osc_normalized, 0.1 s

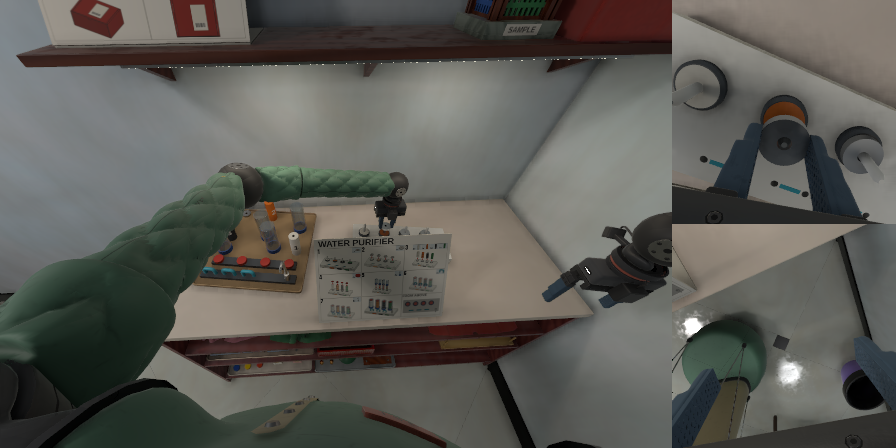R 438 -500 316, 0 0 -100, 0 -100 0, 110. L 816 -120 97, 1 1 -100, 22 -98 0, 36. Base. Head 7 47. Camera 142 2 819, 67 8 -74, 12 -99 -1

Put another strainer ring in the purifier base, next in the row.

[0.000, 0.000, 0.000, 0.000, 0.000, 0.000, -1.00, 0.001, 0.001, -0.047, 0.000, 0.000, 0.000, 0.53, 0.000, 0.000, 0.000, 0.000, 0.000]
